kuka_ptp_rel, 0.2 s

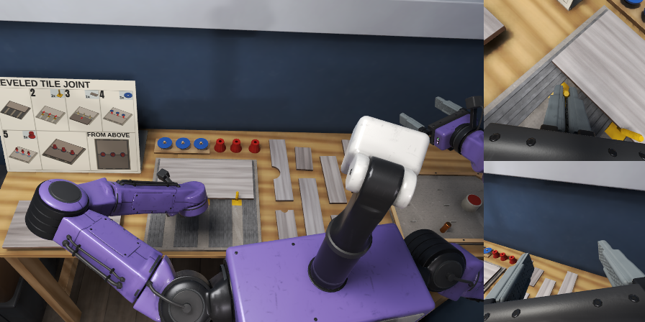R joints 147 122 77 144 61 76 -17, 416 -375 393, 94 16 -29, 22 -95 21, 94. L joints 121 51 35 131 25 79 95, 469 262 44, 51 25 -82, 44 -90 0, 7. Torso joints 732. Base. Camera -183 236 1048, 60 -16 -78, -19 -98 6

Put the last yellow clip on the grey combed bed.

L: PTP_REL {A1 -0.17, A2 -0.17, A3 0.19, A4 -0.41, A5 0.25, A6 -0.20, A7 -0.11}
L: GRIP(0.4)
